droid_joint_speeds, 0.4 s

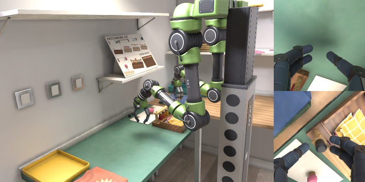R joints 17 -10 128 -8 -88 -165, 394 -321 120, -11 10 -99, -83 54 15, 40, tips 0 -29 145, 12 28 146, -12 28 147. L joints -16 -16 131 -23 -81 -147, 399 173 113, 1 0 -100, 94 35 1, 27, tips 0 23 146, 12 -21 147, -12 -22 147. Torso joints 635. Base. Camera -361 1193 670, 58 -76 -28, -80 -59 -6

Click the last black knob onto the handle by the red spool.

[-0.03, 0.03, 0.09, -0.03, -0.10, 0.00, 0.69, 0.000, 0.000, 0.000, 0.000, -0.004, 0.000, 0.000, 0.000, 0.000, 0.00, 0.00, 0.00, 0.00, 0.00, 0.00, 0.79, 0.000, 0.000, 0.000, 0.000, 0.000, 0.000, 0.000, 0.000, 0.000, 0.000, 0.000, 0.000, 0.000]
